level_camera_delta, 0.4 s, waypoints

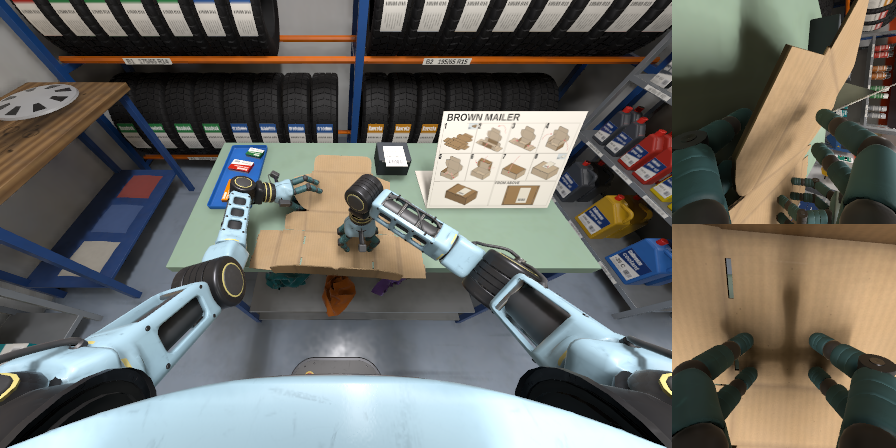R 64 593 344, 1 100 0, -100 1 -2, 49, tips 19 -35 131, 19 30 130, -19 32 130, -19 -35 131. L -77 555 511, 84 42 34, 42 -90 6, 56, tips 19 36 131, 19 -36 131, -19 -36 131, -19 36 131. Base. Head 0 55. Camera 1490, 0 82 57, 100 0 0

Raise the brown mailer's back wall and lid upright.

R500511500500501501505t500500501i500504501m500502501r500500500 L502484490515514503501t500500500i500500500m500500500r500500500 B500500500
